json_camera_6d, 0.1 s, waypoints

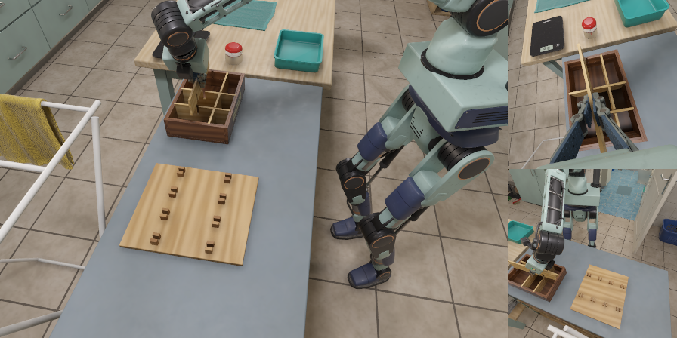R -153 -246 974, 3 15 99, 99 10 -5, 5. Base. Camera 720, 2 -65 -76
{"arm": {"position": [-0.153, -0.246, 0.974], "rotation": [0.109, -0.983, 0.146, 0.993, 0.103, -0.050], "gripper": 0.005}, "base": [0.000, 0.000, 0.000]}

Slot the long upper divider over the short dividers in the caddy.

{"arm": {"position": [-0.154, -0.248, 0.995], "rotation": [0.143, -0.979, 0.144, 0.988, 0.133, -0.077], "gripper": 0.000}, "base": [0.000, 0.000, 0.001]}
